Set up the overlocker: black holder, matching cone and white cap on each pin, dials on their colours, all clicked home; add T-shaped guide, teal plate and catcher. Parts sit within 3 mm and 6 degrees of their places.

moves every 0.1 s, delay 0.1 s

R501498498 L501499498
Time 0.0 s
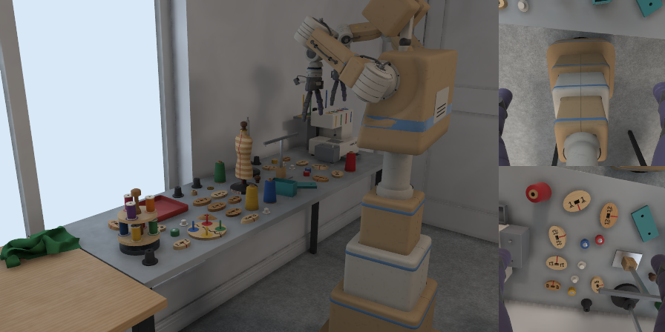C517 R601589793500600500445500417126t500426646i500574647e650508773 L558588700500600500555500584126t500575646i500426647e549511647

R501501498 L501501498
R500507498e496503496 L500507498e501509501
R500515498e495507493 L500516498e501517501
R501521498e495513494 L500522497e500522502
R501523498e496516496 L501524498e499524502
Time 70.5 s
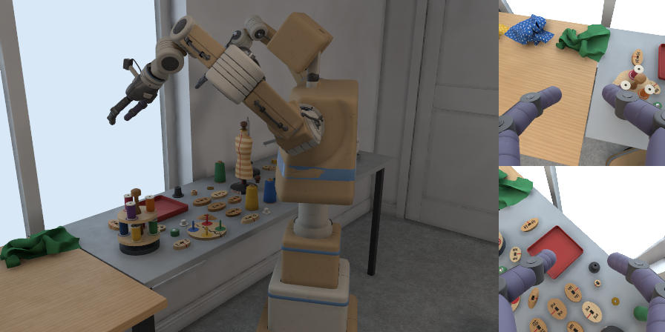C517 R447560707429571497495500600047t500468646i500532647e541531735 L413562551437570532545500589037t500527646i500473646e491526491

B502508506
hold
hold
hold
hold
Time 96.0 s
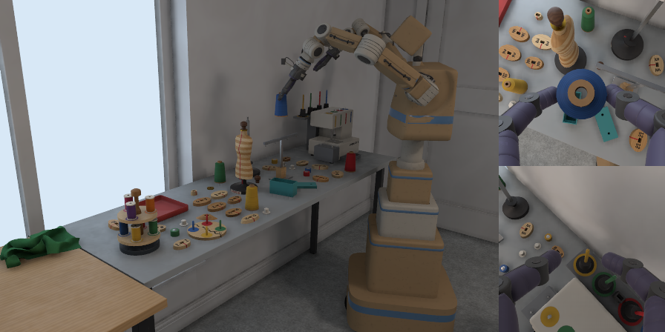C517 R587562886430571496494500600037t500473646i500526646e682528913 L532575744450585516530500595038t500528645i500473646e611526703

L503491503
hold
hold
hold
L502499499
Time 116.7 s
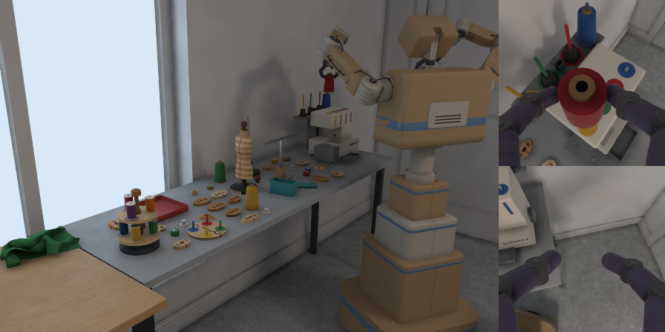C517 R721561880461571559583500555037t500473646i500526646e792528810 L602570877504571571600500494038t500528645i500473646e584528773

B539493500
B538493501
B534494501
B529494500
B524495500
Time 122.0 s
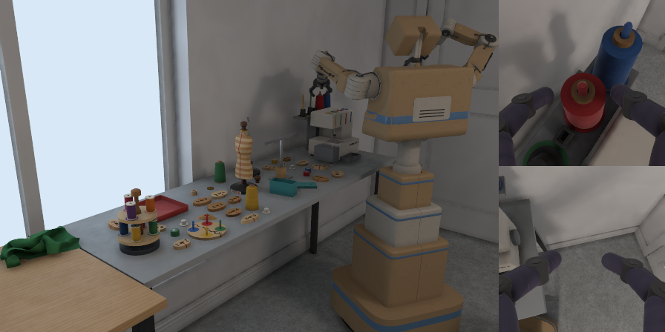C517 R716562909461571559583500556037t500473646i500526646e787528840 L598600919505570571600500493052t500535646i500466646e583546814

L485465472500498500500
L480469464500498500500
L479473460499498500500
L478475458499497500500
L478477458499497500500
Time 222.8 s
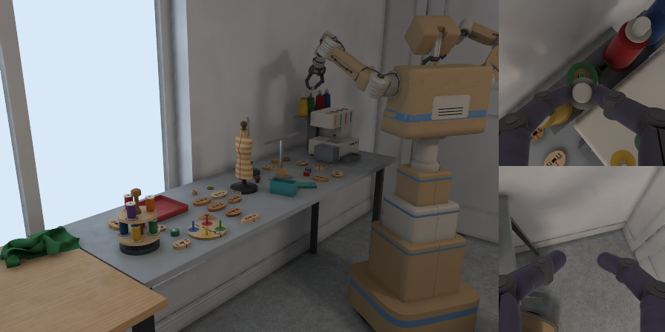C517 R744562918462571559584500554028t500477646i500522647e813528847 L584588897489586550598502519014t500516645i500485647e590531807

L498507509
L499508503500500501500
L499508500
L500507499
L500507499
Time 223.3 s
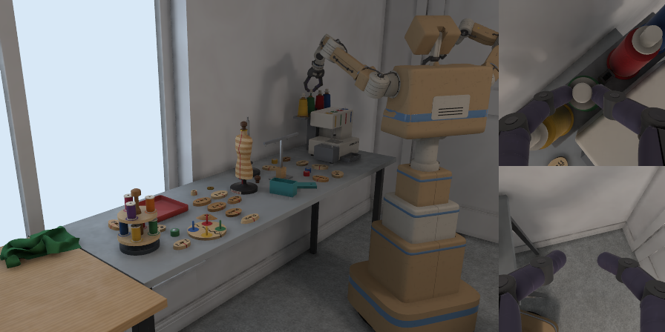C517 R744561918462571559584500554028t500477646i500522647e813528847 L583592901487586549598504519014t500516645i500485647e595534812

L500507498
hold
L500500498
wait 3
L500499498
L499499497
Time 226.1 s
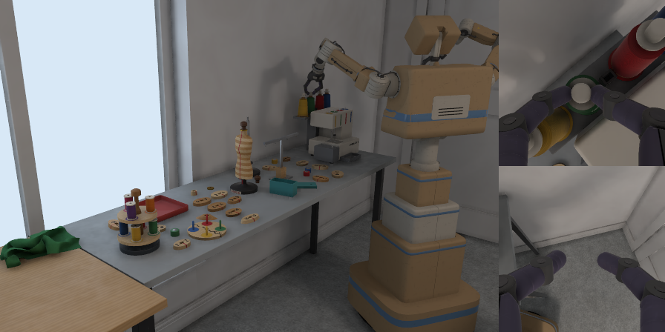C517 R744562918462571559584500554028t500477646i500522647e813528847 L583596902486585551598504519015t500515644i500484647e591536811

L500499497
L500498497
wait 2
Lt500477489i500538478
Lt500485494i500528486
Lt500498499i500508496
L500498497t500507501i500495499
Lt500508502i500493500
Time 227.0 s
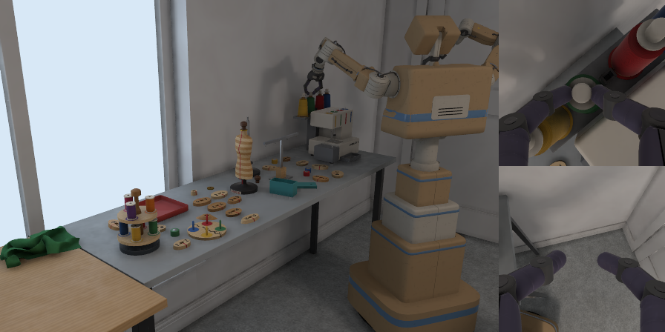C517 R744561918462571559584500554028t500477646i500522647e813528847 L583596902487586550598504519015t500515645i500484647e592536811

Lt500508502i500492500
Lt500503501i500495501
Li500499500
L500497499
L500489498
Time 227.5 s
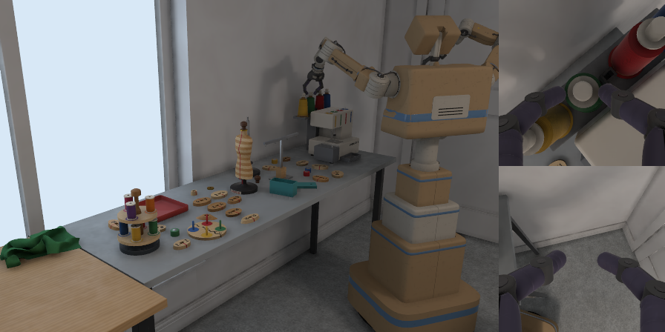C517 R744561918462571559584500554028t500477646i500522647e813528847 L583596901487586550598504519030t500523647i500477647e592536811

L500480498
L500472498
L500473498
L501492498
L501510498
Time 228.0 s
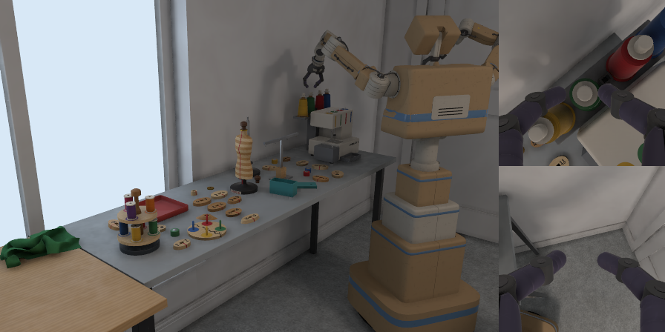C517 R744561918462571559584500554028t500477646i500522647e813528847 L583586901487586550598504519029t500523646i500478647e597531812

L500511498
hold
hold
hold
B499501501
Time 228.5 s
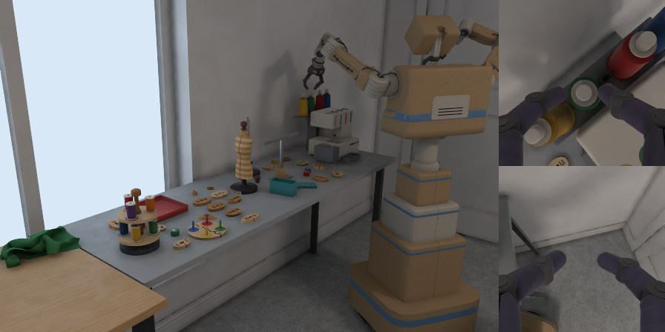C517 R744562918462571559584500554028t500477646i500522647e813528847 L583588901487586550598504519029t500523646i500478647e595532812

B494504504
B486511510
B477518516
B467524523
B459529528
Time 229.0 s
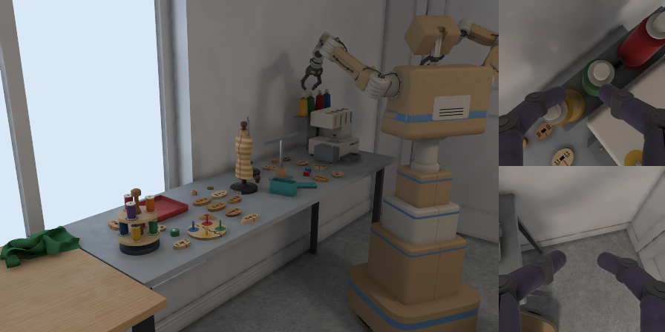C517 R740562914461571558583501555028t500477646i500522647e808528843 L579588894486586549598504521029t500523646i500478647e591532801

B454533532
B452535534
B449537535
B448537535
B451535534
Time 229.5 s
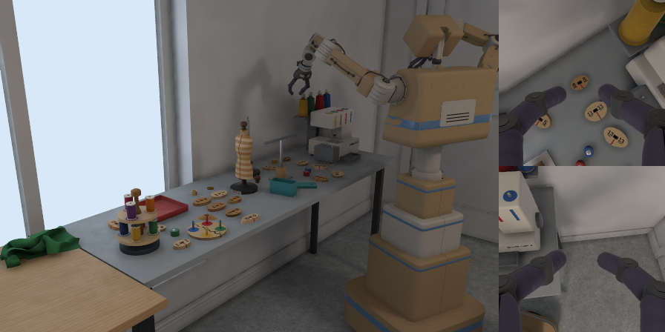C517 R712562885454571553575500566028t500477646i500522647e791528825 L555588844480586547594504534029t500523646i500478647e580532757

B455532531
B460529528
B469523522
B478517516
Lt500499500 B487510510
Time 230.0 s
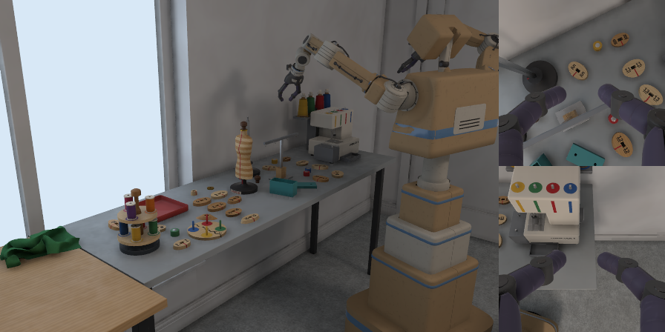C517 R691561857448571548568500574028t500477646i500522647e776528808 L540588799475586545590504544029t500523646i500478647e576532717

hold
hold
hold
hold
hold
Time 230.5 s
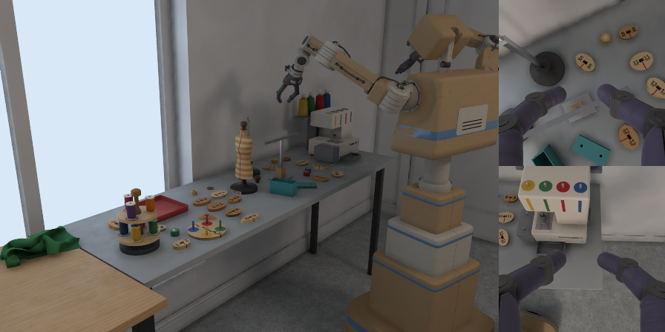C517 R688562854447571546566500575028t500477646i500522647e774528805 L538589793474586544589504545028t500522646i500478647e575532711

hold
hold
hold
L509505498501500500500t500508500i500492500
L519513496502499501500t500510500i500491500
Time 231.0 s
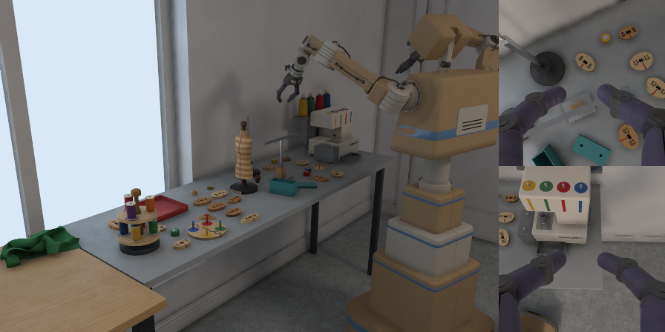C517 R689562854447571547566500575028t500477646i500522647e774528805 L539588793474586544589504545028t500522646i500478647e575532710

L527523495502499501500
L532531495503499501500
L533536496504498501500i500498500
L532538496504498500500
L529542496504498501500
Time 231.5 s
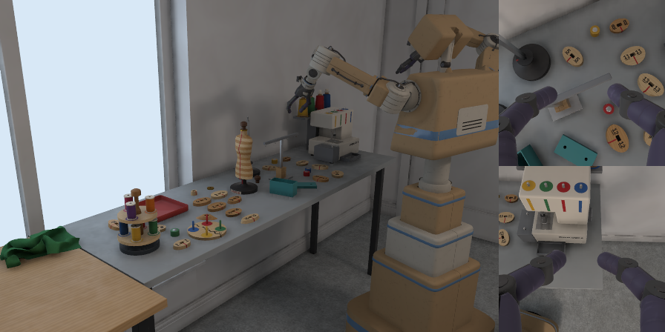C517 R689561854447571547566500575028t500477646i500522647e774528805 L551600792471583547588504547047t500532646i500469647e569537705

L524544496504498501500
L520547496504498501500
L516547497505498501500
L513548497505498502500
L510548498504498502500
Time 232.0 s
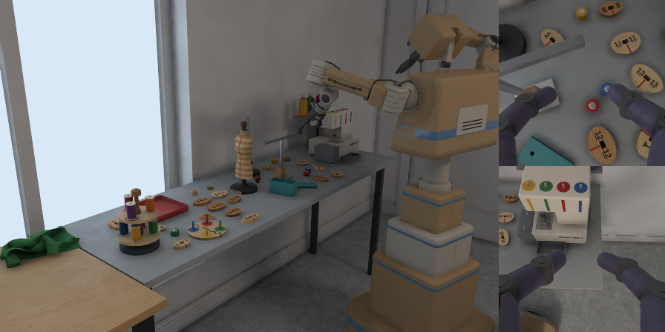C517 R689562854447571546566500575028t500477646i500522647e774528805 L565625791467579552586502551047t500532646i500469647e566551709

L508549498504498502500e504532512
L506550498504499501500
L504549498504499501500
L503548497504499502500
R500498498 L501539498503499502500
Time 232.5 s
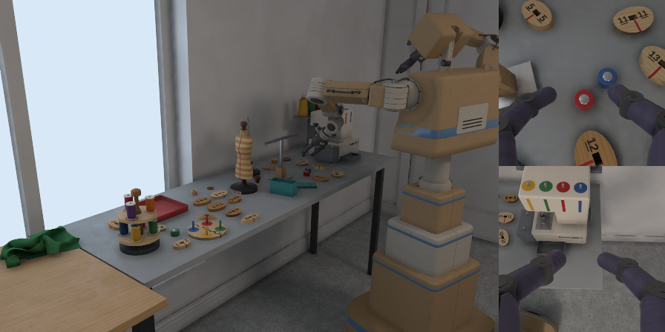C517 R689562854447571547566500575028t500477646i500522647e775528805 L569653791463574556584501555047t500532646i500469647e568569715

L501528499503499501500
L500514499e501513500
Le499508498
hold
hold
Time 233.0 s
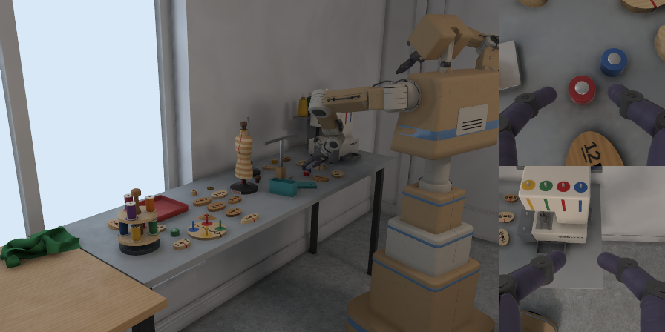C517 R689562854447571546566500575028t500477646i500522647e774528805 L570669790460571558583500556047t500532646i500469647e569580716

hold
L500499499
L499504501
L497512504
L496517506e506516502
L496517505e505518500
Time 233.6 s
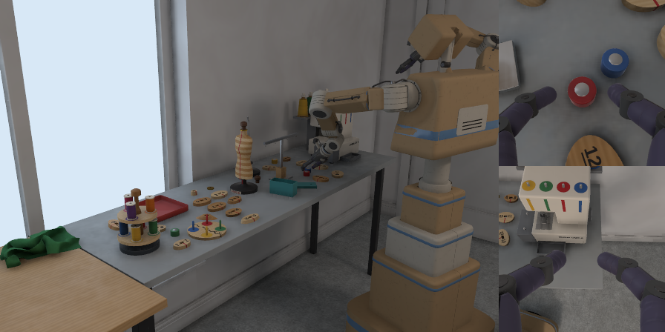C517 R689561854447571547566500575028t500477646i500522647e774528805 L569672792460570559582500557047t500532646i500469647e570582717

L497510503e504512500
L499504500e503505501
hold
hold
hold
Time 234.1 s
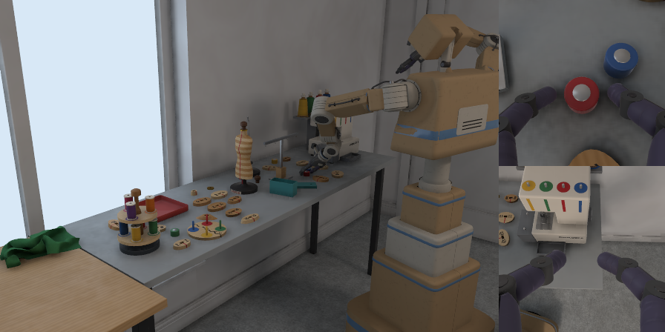C517 R689561854447571547566500575028t500477646i500522647e774528805 L568677793460570559583500556047t500532646i500469647e572587717

Lt500494500i500505500
hold
Lt500494500i500505500
Lt500494500i500505500
Lt500494500i500505500
Lt500494500i500505500
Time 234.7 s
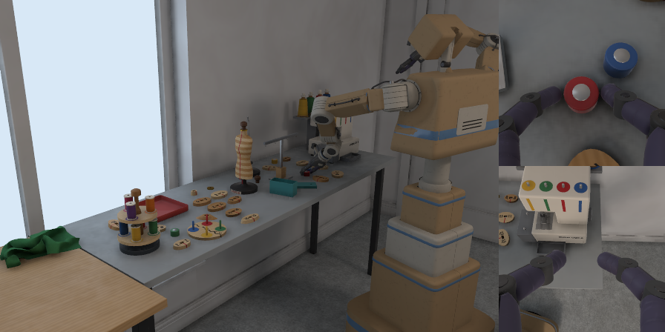C517 R689561854447571547566500575028t500477646i500522647e774528805 L568677793460570559583500556035t500525646i500474647e572587717

Lt500494500i500505500
Lt500495498i500507498
Lt500488495i500519493
Lt500480491i500530486
L500492499t500479490i500532485
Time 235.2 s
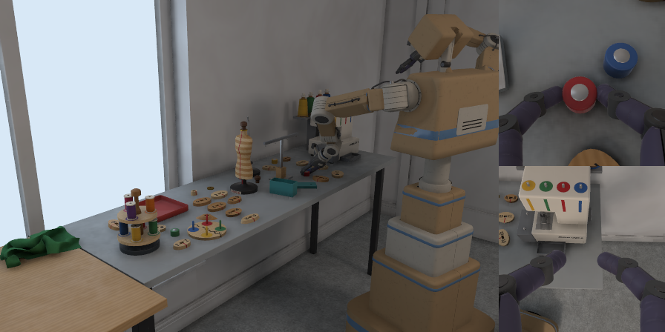C517 R689561854447571547566500575028t500477646i500522647e774528805 L568677793460570559583500556028t500520647i500476647e572587717

L500480499500501500500t500479491
L499466499
L499456499500501500500i500532486
L499449499500502500500
L499445500499503500500
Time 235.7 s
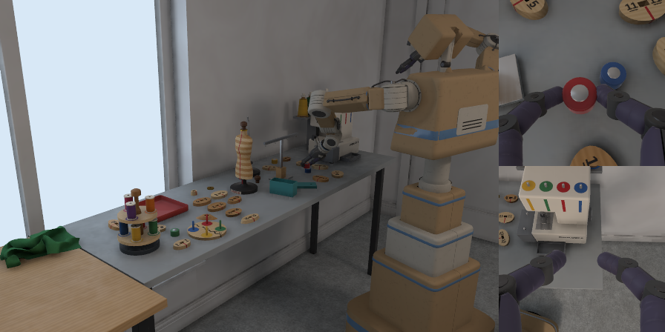C517 R689561854447571547566500575028t500477646i500522647e774528805 L568664793461570559583500555025t500519646i500478646e568578714

L499444500499503500500
L498445499500503500500
L497445499500503500500
L498446500500502500500
L497445502500502500500
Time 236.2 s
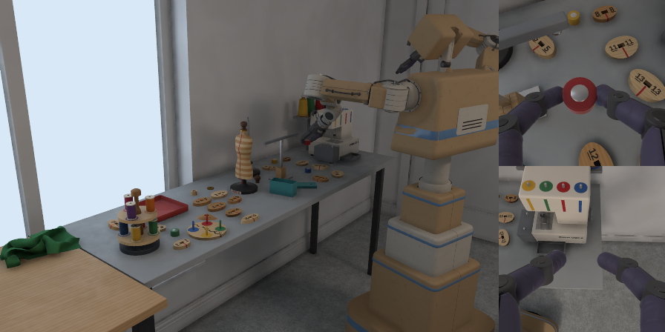C517 R689561854447571547566500575028t500477646i500522647e774528805 L567635794465570561587500550025t500519646i500478646e564561708

L495445504499503500500
L491451511499503500500
L487460520500502500500
L485472525500502500500
L486485526
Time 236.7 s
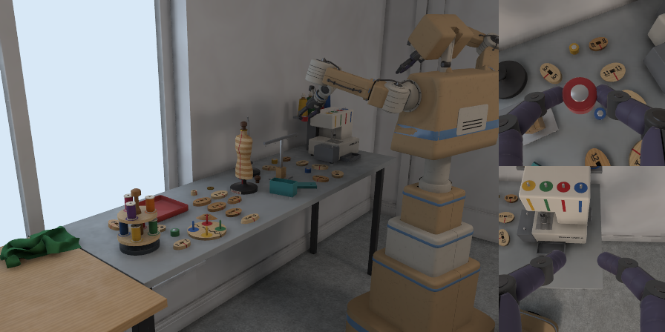C517 R689561853447571547566500575028t500477646i500522647e774528805 L563608799468571563589500546025t500519646i500478646e565547706

L490494519
L496498508
hold
hold
L500499498501500500500
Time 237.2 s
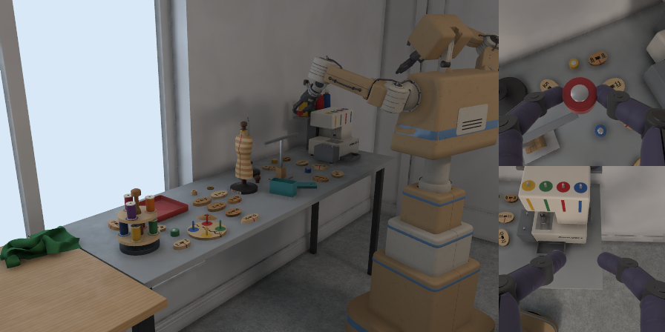C517 R689561854447571547566500575028t500477646i500522647e774528805 L558605808468571563589500545025t500519646i500478646e568547711

hold
hold
L500499498 B501500497
B504499487
B508499473
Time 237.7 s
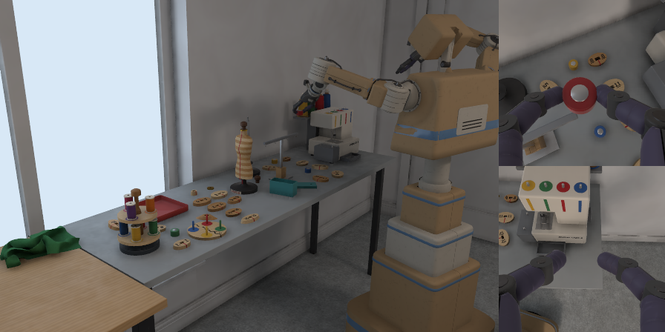C517 R689561854447571547567500575028t500477646i500522647e775528805 L559605808469571563590500544025t500519646i500478646e568547711

B512498459
B516497447
B519496438
B520495433
B521495429
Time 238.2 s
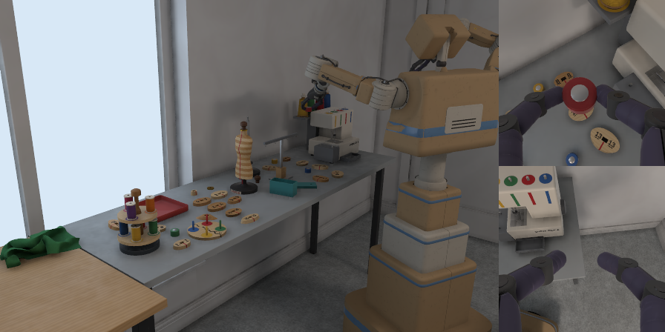C517 R711562859456571555578500562028t500477646i500522647e787528796 L575605836480571568596500529025t500519646i500478646e568547739

B521495430
B520496432
B519496438
B516497448
B512497460
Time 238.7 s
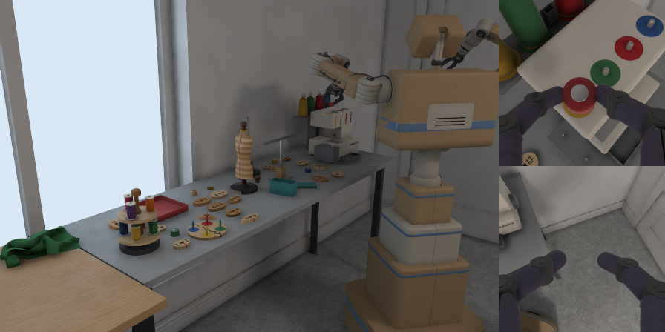C517 R746561859471571565592500540028t500477646i500522647e804528778 L609605872498571571600500503025t500519646i500478646e577547780

B509498471
B504499486
hold
hold
hold
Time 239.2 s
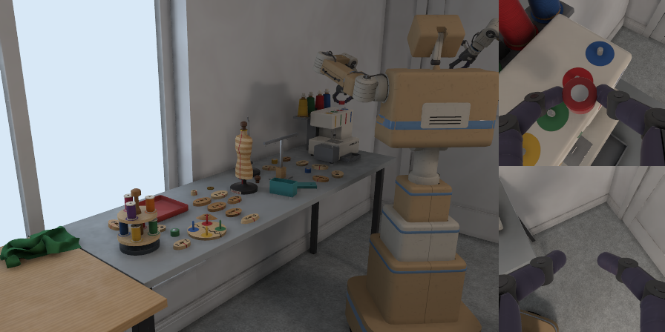C517 R759561856477571567595500532028t500477646i500522647e808528771 L623605882504571571600500494025t500519646i500478646e582547793

hold
hold
hold
hold
L498500508
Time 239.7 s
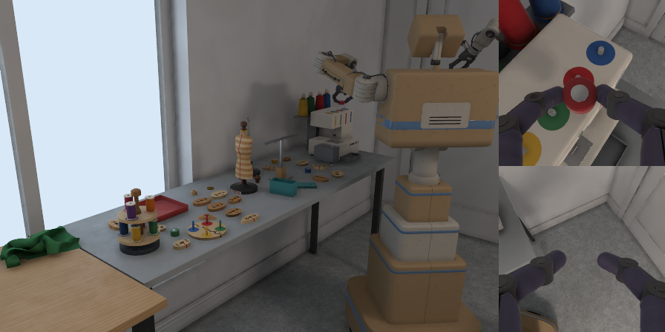C517 R758562857477571567595500532028t500477646i500522647e808528772 L623605882504571571600500494025t500519646i500478646e582547793

L498503517
L499506517
L500506513501501500500
L500508507
L499510503
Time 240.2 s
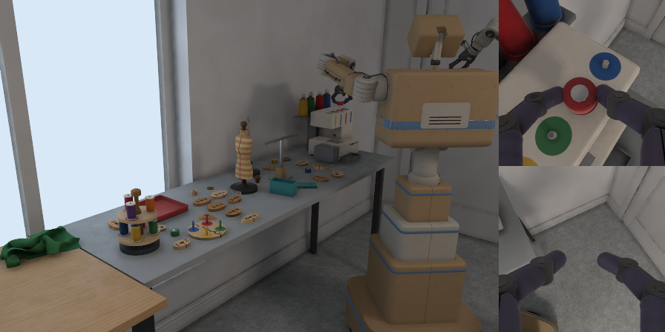C517 R758562857477571567595500532028t500477646i500522647e808528772 L622607889504571570600500494025t500519646i500478646e587549796

L499508501
L499506500
L499507498
L499507498
hold
